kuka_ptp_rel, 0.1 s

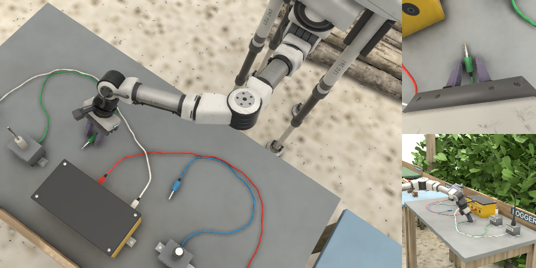R joints -7 98 99 77 107 73 109, 865 -315 15, 47 -2 -88, -6 -100 -1, 32. Torso joints 564. Base. Camera 1099 118 1236, -35 -14 -93, -61 78 11

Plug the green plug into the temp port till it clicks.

PTP_REL {A1 0.01, A2 0.06, A3 0.08, A4 0.10, A5 0.20, A6 -0.03, A7 -0.13}
GRIP(0.0)
